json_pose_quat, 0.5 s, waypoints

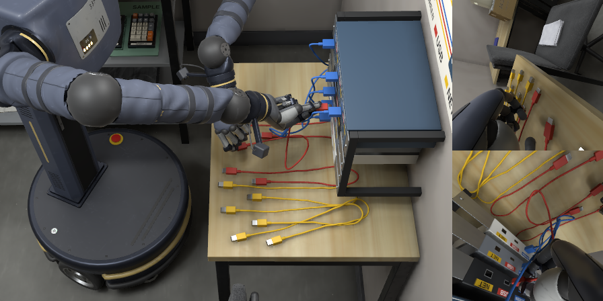R 645 54 192, 71 71 -1, -17 15 -97, 0, tips 13 40 124, 16 57 126, 6 45 62, -10 42 57, -22 42 51. L 490 4 43, 49 11 -87, -22 98 1, 16, tips 17 -25 106, 17 -69 108, 7 -44 74, -10 -40 66, -21 -40 59. Camera 886 -827 1394, -26 49 -84, 90 43 -3
{"right": {"position": [0.645, 0.054, 0.192], "rotation": [0.676, -0.622, 0.347, -0.191], "gripper": 0.000, "thumb": [0.013, 0.040, 0.124], "index": [0.016, 0.057, 0.126], "middle": [0.006, 0.045, 0.062], "ring": [-0.010, 0.042, 0.057], "little": [-0.022, 0.042, 0.051]}, "left": {"position": [0.490, 0.004, 0.043], "rotation": [0.257, -0.105, 0.960, 0.032], "gripper": 0.016, "thumb": [0.017, -0.025, 0.106], "index": [0.017, -0.069, 0.108], "middle": [0.007, -0.044, 0.074], "ring": [-0.010, -0.040, 0.066], "little": [-0.021, -0.040, 0.059]}}

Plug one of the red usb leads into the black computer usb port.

{"right": {"position": [0.656, 0.058, 0.191], "rotation": [0.688, -0.607, 0.357, -0.173], "thumb": [0.019, 0.073, 0.106], "index": [0.023, 0.021, 0.106], "middle": [0.006, 0.045, 0.063], "ring": [-0.011, 0.042, 0.056], "little": [-0.021, 0.041, 0.051]}, "left": {"thumb": [0.017, -0.025, 0.107], "index": [0.018, -0.068, 0.108]}}
